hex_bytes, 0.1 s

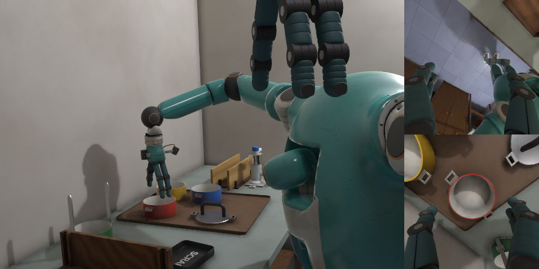R -164 359 1259, 0 100 1, 46 1 -89, 126, tips 0 -74 146, 12 73 147, -12 73 147. L 71 4 347, 0 100 0, -13 0 99, 126, tips 0 75 145, 12 -74 147, -12 -74 147. Base. Camera 454, -1 15 99, 100 4 0

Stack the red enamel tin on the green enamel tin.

7FF7FF8137F78057FB000800800800800800800800800800800800800800800800000800800800800800800800800800800800800
